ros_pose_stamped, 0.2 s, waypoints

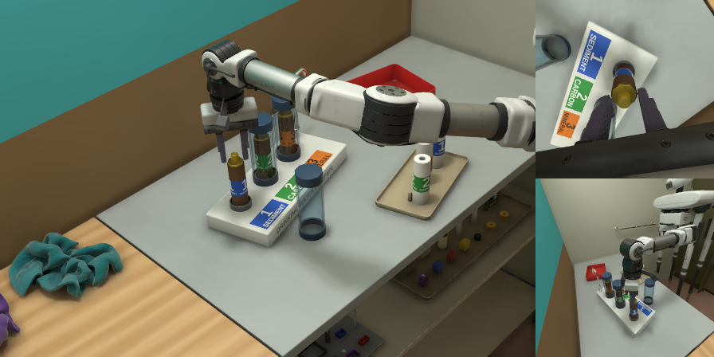R 794 348 1026, 1 0 -100, 59 81 1, 35. Base. Camera -278 1194 1949, 61 -53 -59, -70 -71 -8
pose: {position: {x: 0.7941, y: 0.3478, z: 1.0257}, orientation: {x: 0.310, y: 0.951, z: 0.003, w: 0.004}}
gripper: {position: 0.0350}
base: {forward: 0.0000, left: 0.0000, turn_left: 0.000}

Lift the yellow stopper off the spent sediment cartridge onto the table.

pose: {position: {x: 0.7943, y: 0.3479, z: 1.0259}, orientation: {x: 0.307, y: 0.952, z: 0.003, w: 0.004}}
gripper: {position: 0.0015}
base: {forward: 0.0006, left: -0.0002, turn_left: 0.000}
